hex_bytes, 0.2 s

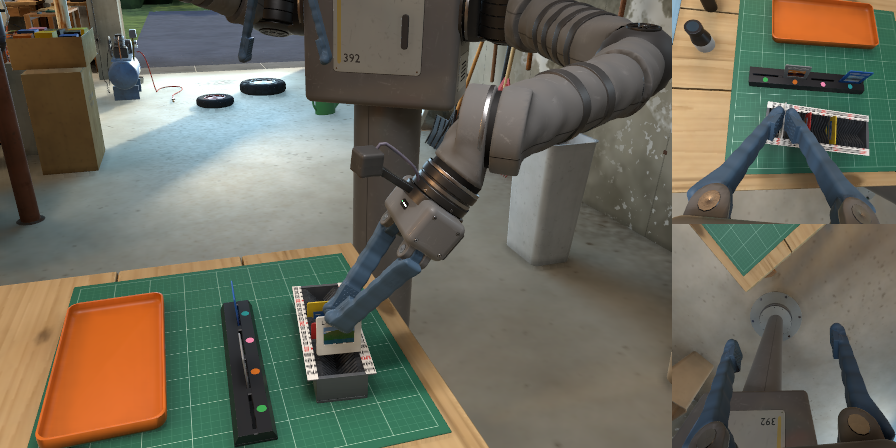R -85 132 973, 0 100 0, -98 0 21, 124. L 4 342 520, -60 80 -8, -14 0 99, 0. Camera 436, 0 41 91, 100 0 0

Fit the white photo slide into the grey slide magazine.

8008008008008008000007DD80082E800800800FF5
